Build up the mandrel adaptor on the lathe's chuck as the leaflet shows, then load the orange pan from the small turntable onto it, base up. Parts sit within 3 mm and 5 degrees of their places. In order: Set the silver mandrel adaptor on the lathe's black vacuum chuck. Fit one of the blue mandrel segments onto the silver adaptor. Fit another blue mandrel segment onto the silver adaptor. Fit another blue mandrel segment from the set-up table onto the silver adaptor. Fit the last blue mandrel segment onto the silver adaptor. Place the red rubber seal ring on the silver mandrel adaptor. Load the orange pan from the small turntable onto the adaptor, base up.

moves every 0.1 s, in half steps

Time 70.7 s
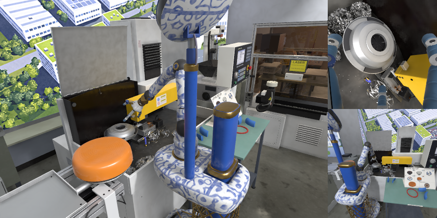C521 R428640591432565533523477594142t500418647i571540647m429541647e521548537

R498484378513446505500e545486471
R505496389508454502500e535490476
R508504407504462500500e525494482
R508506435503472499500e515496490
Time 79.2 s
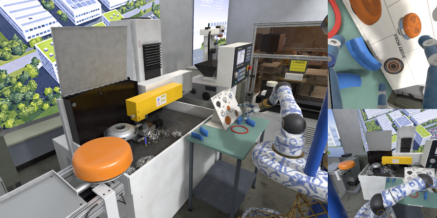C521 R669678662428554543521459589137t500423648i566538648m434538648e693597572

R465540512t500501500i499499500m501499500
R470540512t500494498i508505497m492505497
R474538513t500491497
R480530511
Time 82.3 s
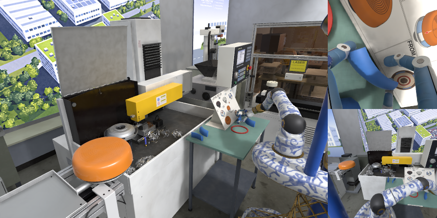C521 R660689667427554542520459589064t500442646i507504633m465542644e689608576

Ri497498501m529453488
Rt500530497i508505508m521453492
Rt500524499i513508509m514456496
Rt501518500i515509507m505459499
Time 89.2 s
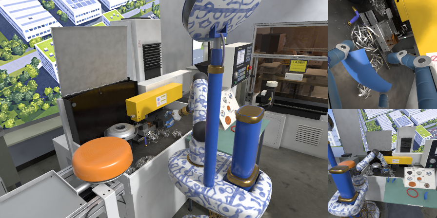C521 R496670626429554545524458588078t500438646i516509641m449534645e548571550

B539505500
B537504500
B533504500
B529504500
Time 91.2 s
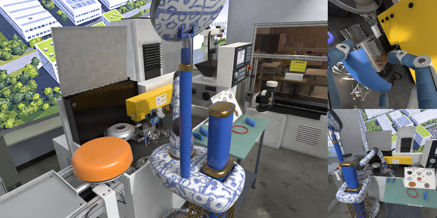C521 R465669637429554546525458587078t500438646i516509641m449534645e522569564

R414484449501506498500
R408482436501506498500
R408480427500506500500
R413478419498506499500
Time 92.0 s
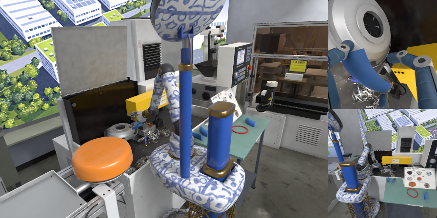C521 R432661603434554552532458585078t500438646i516509641m449534645e500555546

R457494428500506500500
R459508451
R467524478498502499500
R472534500500502500500
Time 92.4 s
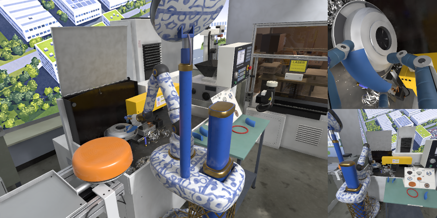C521 R424664594435555553534458584078t500438646i516509641m449534645e492555541

R481538509
R488534509
R494524506
R499514502
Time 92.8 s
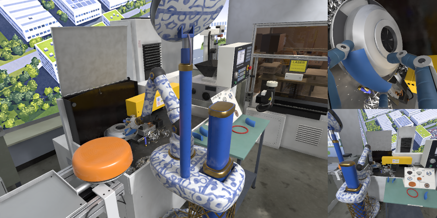C521 R422670596436554554535458584078t500438646i516509641m449534645e487560546

hold
hold
hold
R499502502501500498500
R496506502503498495500
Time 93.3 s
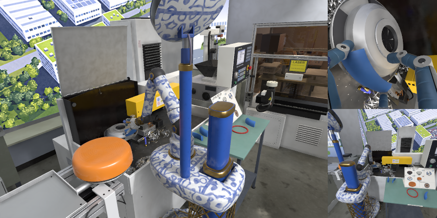C521 R421671596436554554534457584078t500438646i516509641m449534645e486561547

R493508500504498493500
R493508500504498493500
R493508500504498493500
R494506503505498491500
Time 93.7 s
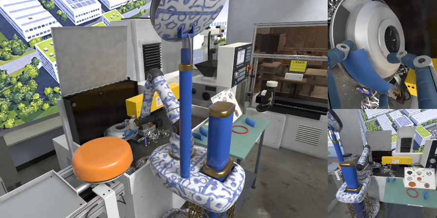C521 R420673596438556555530453583078t500438646i516509641m449534645e483562546

R494506503505498491500
R496508500
R498512499t501527499m526463494
R500512500
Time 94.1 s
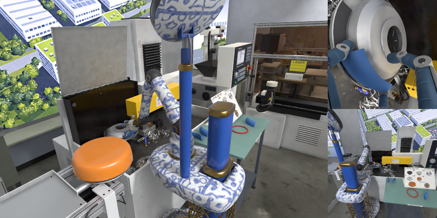C521 R419675596439557555528450582078t500438646i516509641m449533645e481563546

R502510501
R501510498
R501510498e490508501
R500510500e490508501
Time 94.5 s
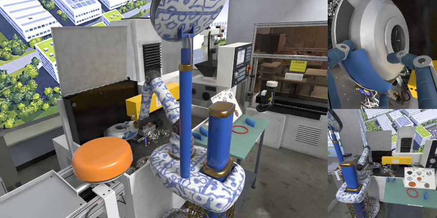C521 R419677596439557555528450582078t500438646i516509641m449533645e480565547

R500510500
R500498500
hold
hold
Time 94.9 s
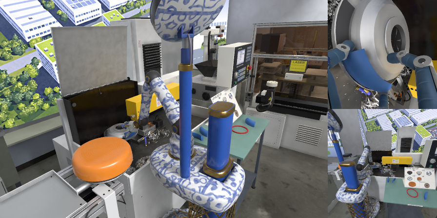C521 R419677596439557555528451582078t500439646i516509641m449534645e480565547

hold
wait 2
R501498498
R499496497500504500500t501525500m526464495
R499496495500506500500
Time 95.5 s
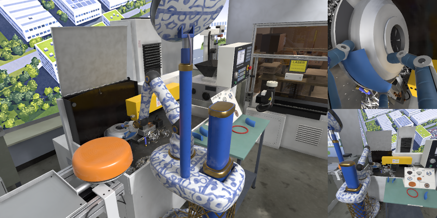C521 R419677596440557556530450582078t500438646i516509641m449534645e479565546

R499500495497506501500
R503502499494504503500
R503504502491502507500
R503504502491500507500
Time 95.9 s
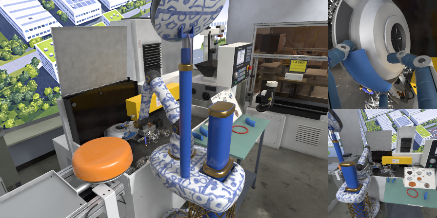C521 R420678596440557555533455583078t500438646i516509641m449534645e480565547

R504504505490498508500
R504506505493496508500
R503504506494496506500
hold
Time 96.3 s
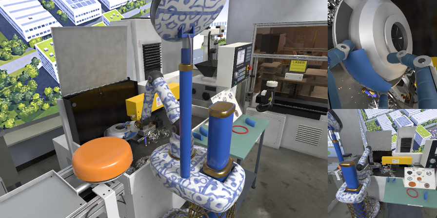C521 R420678597436557551533460586078t500438646i516509641m449534645e483566551

hold
R499502502
hold
hold
R501502505499494502500
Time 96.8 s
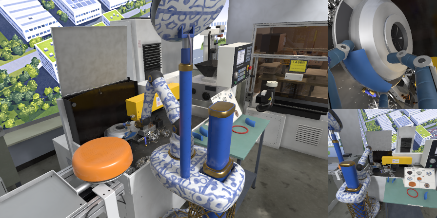C521 R420678597436557551533460586078t500438646i516509641m449534645e483566551

R504502509499488502500
R507502516499482502500
R510502518500476500500
R511502520500474500500
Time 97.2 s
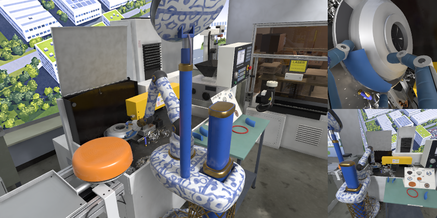C521 R422678599430557543522460589078t500438646i516509641m449534645e489567555

R511502520499474502500
R510502522499474502500
R508502521500474500500
R508504521500474500500
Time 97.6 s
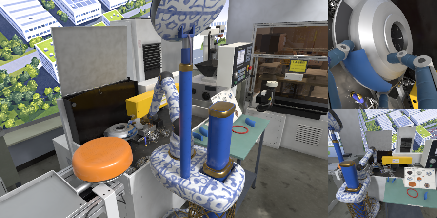C521 R424678603424557530506460592078t500438646i516509641m449534645e499569561

R508504521500472500500
R506502522499472502500
R506502522499474502500
R503504523500474500500
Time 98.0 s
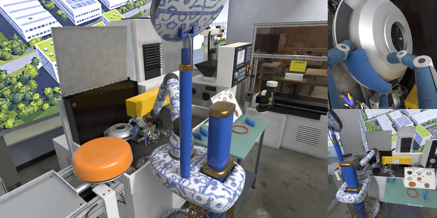C521 R425678607419557516490460591078t500438646i516509641m449534645e507574567

R503504523500474500500
R503504523498474499500
R501504522498474499500
R499504521500474500500
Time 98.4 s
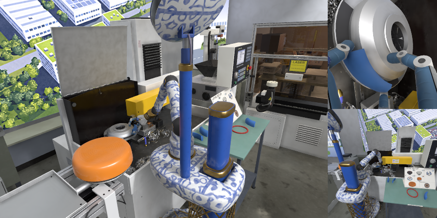C521 R426678611418557501474460588078t500438646i516509641m449534645e507578570

R499504521500474500500
R499504518500480500500
R500504512498484499500
R499504506
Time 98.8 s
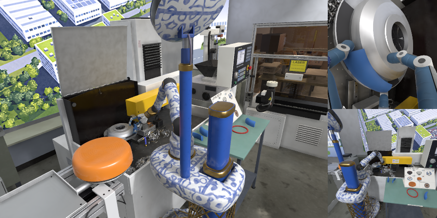C521 R426678614418557491463460584078t500438646i516509641m450534645e504583572

hold
hold
R499502497i501501500
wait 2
Rt501519500m523473498
Rt500506501m508492501
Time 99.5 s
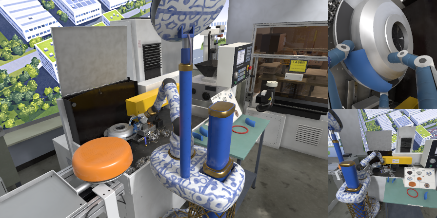C521 R426678614418557490462460584079t500438646i517510641m450535645e504583572

Rt500499500m500500501
Rt500499500i501500500m499499501
R500500500t500499500i502501500m498498501
Rt500498500i503501500m499498500
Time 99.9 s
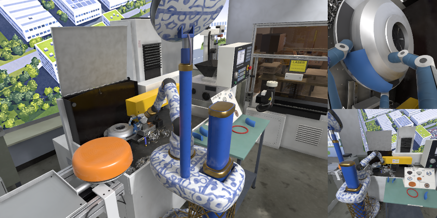C521 R426678614419557490462461584085t500435646i518510641m447538646e503583572

Rt500496500i508505502m496499501
Rt500491500i520512505m491500501
Rt500487500i530517505m485503501
Rt500486499i530517503m486502500
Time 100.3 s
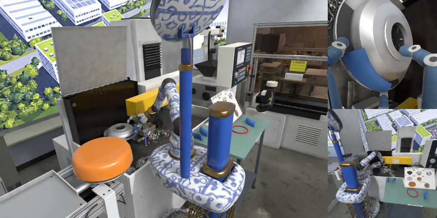C521 R426678614419557490462461584114t500427647i542524647m439540648e503583572

Rt500488498i523513501m486501499
Rt500492497m488499497
Rt500495498i506504499m488498496
Rt500506500m495496498
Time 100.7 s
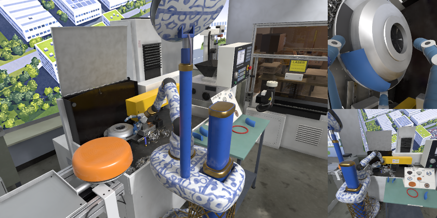C521 R426677614419557490462460583132t500423646i559534647m437541648e503583572

Rm502494499
Rt500511502i493496501m502494502
Rt500511502i492495501m503493502
R499504502i493496501m502495502
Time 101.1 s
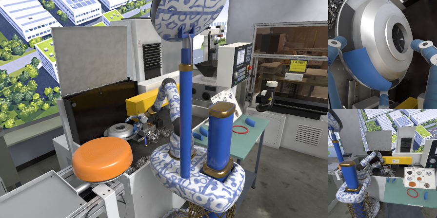C521 R426678614419558489461461584122t500426646i553531647m441540648e503583572

R496498502t500506502i502501501m498497501
R496486502t500497502i512507501m492500500
R501466503t500491500i517510499m489502498
R510448499t500490499i513508498m491502498e515468483
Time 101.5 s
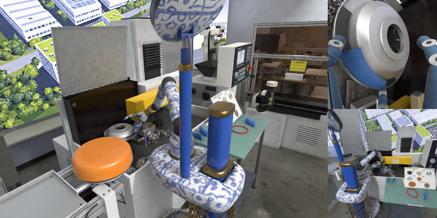C521 R426673614419557490462461584140t500421647i567538648m432540648e503581571

R525440494501498503500
R540444487501496503500
R561462471499492502500
R580486454499488502500
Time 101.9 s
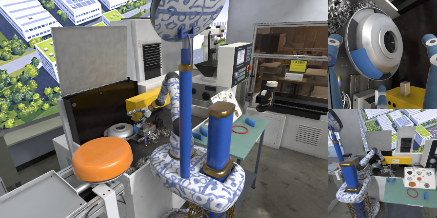C521 R437663610418556487459460582142t500418647i570541647m429541647e509572566

R594510439501484503500
R601526427501482503500e552488494
R600534417499482502500e553494497
R596534412499482502500
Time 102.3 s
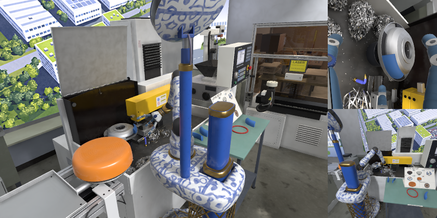C521 R458669594419555479451458577142t500418647i570541647m429541647e520568563

R584532417499482502500
R569528430499484502500
R550520446497488501500
R533514464497492501500
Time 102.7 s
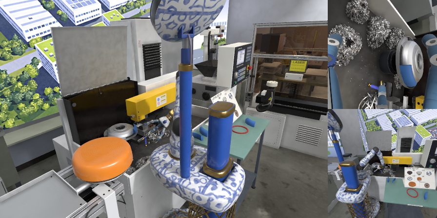C521 R471674580421554472445458572142t500418647i570541647m429541647e526568562

R515508483
R503504495500496500500
R500500500
hold
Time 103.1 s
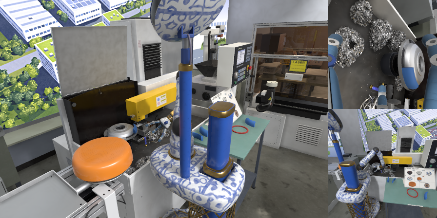C521 R472674579421554470444458571142t500418647i570541647m429541647e527568563

hold
B496500500
B488499500
B479497500
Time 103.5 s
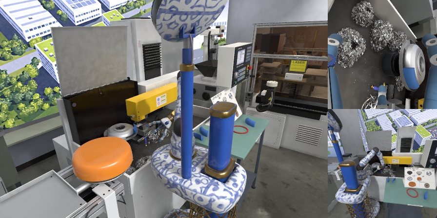C521 R475675577421554470444458571142t500418647i570541647m429541647e528568561

B471496500
B464496500
B456495500
B449495501
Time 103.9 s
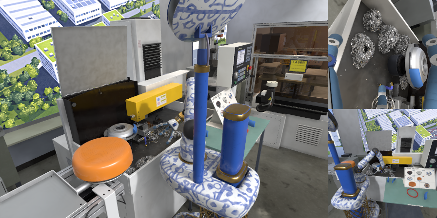C521 R489674568421554470444458571142t500418647i570541647m429541647e541568554

B444494501
B439493500
B435492500
B430492500
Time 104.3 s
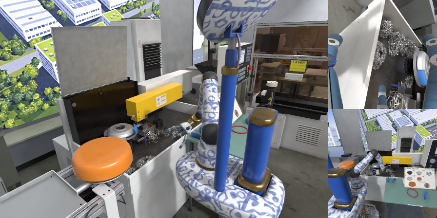C521 R512674554421554470444458571142t500418647i570541647m429541647e563568540

B429492501
B428492501
B429492500
B430493500
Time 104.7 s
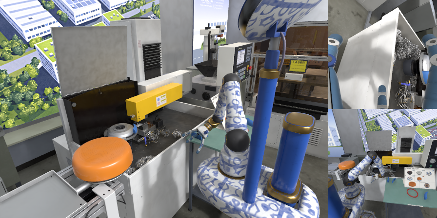C521 R537674537421554470444458571142t500418647i570541647m429541647e589568523

B433493500
B434493501
B439493501
B445494500
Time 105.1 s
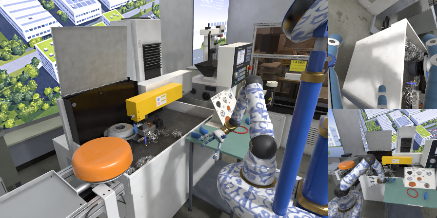C521 R560674523421554469444458571142t500418647i570541647m429541647e612568508

B452494500
B458495500
B465496500
B474497500
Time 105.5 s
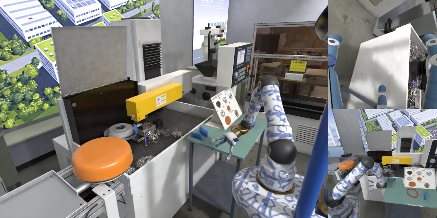C521 R574674514421554469444458571142t500418647i570541647m429541647e628568499

B482498500
B491499500
B497499500
B500496500
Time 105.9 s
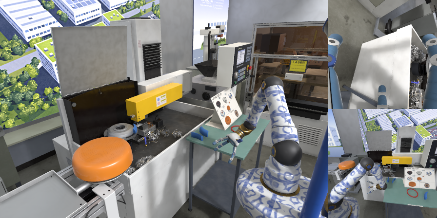C521 R577674512421554469443458571142t500418647i570541647m429541647e632568496

B500492500
B500488500
B501484500
B501480500
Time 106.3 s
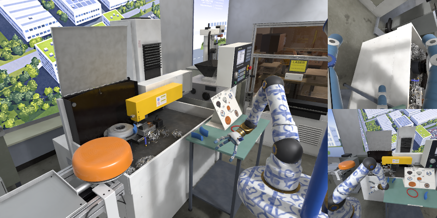C521 R581674516421554469443458571142t500418647i570541647m429541647e635568500

B501476500
B501472500
B501469500
B500465500
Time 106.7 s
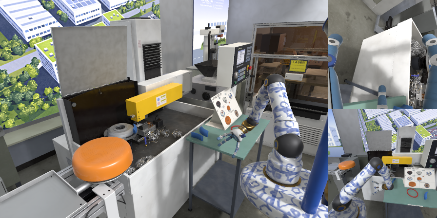C521 R588674526421554469443458571142t500418647i570541647m429541647e642568509

B500462499
B500459499
B501456500
B501453500
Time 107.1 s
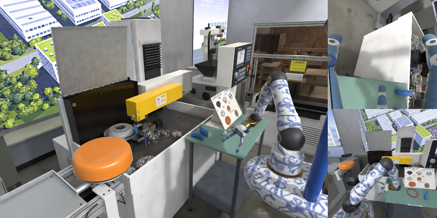C521 R599674541421554469444458571142t500418647i570541647m429541647e653568523

B501452500
B501449500
B501446500
B500445499
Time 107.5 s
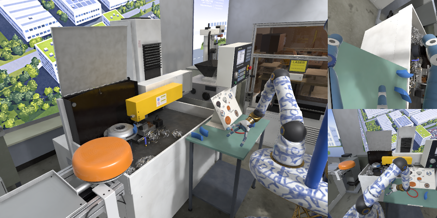C521 R613675558421554469444458571142t500418647i570541647m429541647e666568540

B500444499
B501442500
B501443500
B501442499
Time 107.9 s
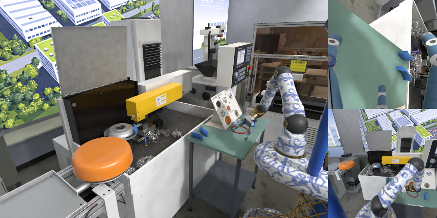C521 R628674577421554470444458571142t500418647i570541647m429541647e681568559

B501440499
B501441500
B501441500
B500442499
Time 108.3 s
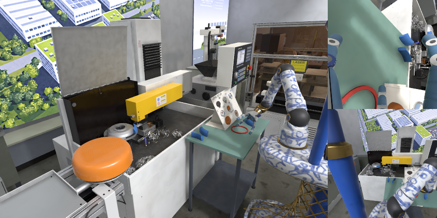C521 R644674597421554470444458571142t500418647i570541647m429541647e696568579

B500443499
B501444500
B501444500
B501447500
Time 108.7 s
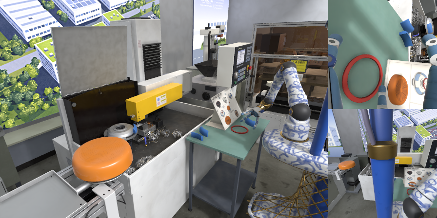C521 R659675616421554470444458571142t500418647i570541647m429541647e711568598

B501449500
B501451500
B500454499
B500456499
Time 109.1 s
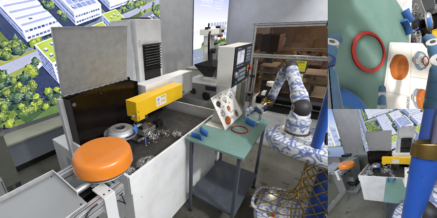C521 R672674632421554470444458571142t500418647i570541647m429541647e724568614

B501459500
B501462500
B500466500
B500469500
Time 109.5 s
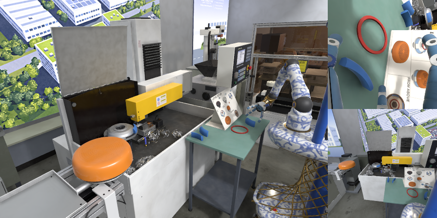C521 R681674644421554470444458571142t500418647i570541647m429541647e735568627

B501472500
B501476499
B500480499
B500484500
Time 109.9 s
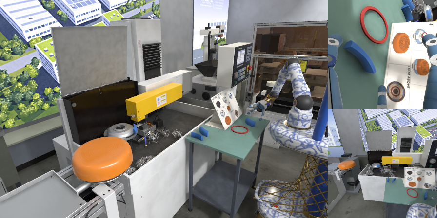C521 R687674652421554470444458571142t500418647i570541647m429541647e741568635

B500488500
B500492500
hold
hold
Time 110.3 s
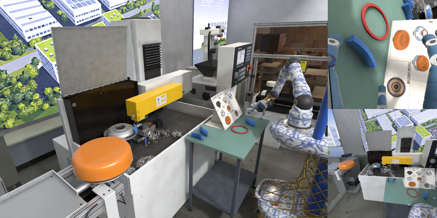C521 R689674655421554470444458571142t500418647i570541647m429541647e743568638

hold
hold
hold
hold
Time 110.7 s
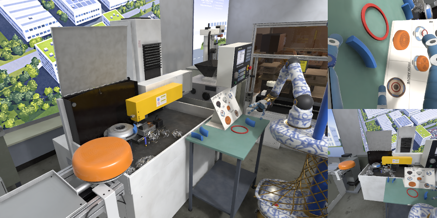C521 R689674654421554470444458571142t500418647i570541647m429541647e743568638

R494504494
R487508490
R480516483500502500500
R471524478501502498500
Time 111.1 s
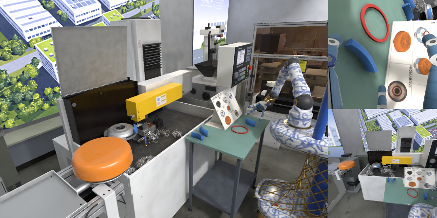C521 R686677652421554471445458572142t500418647i570541647m429541647e743569639

R465534477501502498500
R463540480
R467540485
R472536488
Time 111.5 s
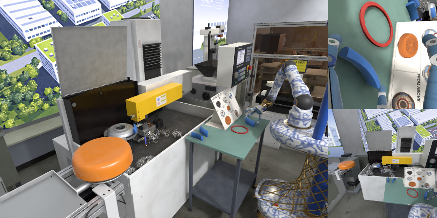C521 R678685648421554471445458572142t500418647i570541647m429541647e740574643

R477530491
R483524493
R489514496
R495506497
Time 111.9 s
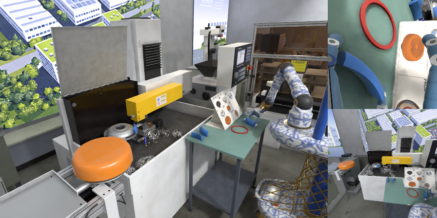C521 R675690647421554471445458572142t500418647i570541647m429541647e738578646

R498502499500502500500
hold
hold
Rt500503500i498498500m503499500
Rt500508500i493495500m508496500
